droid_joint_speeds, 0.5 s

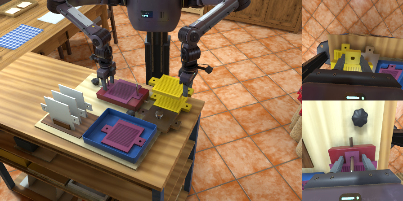R joints 105 51 -124 120 -66 -3 86, 390 -215 71, 0 0 -100, -94 35 0, 58. L joints 115 36 -123 96 -70 18 37, 515 201 164, 0 0 -100, 94 -35 0, 44. Torso joints 784. Base. Camera 1584 166 1052, -74 -10 -67, -11 99 -2

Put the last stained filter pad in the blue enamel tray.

[0.00, 0.01, 0.00, 0.00, 0.00, 0.00, -0.01, 0.70, 0.00, 0.00, 0.00, 0.00, 0.00, 0.00, 0.00, 0.70, 0.000, 0.000, 0.000, 0.000]
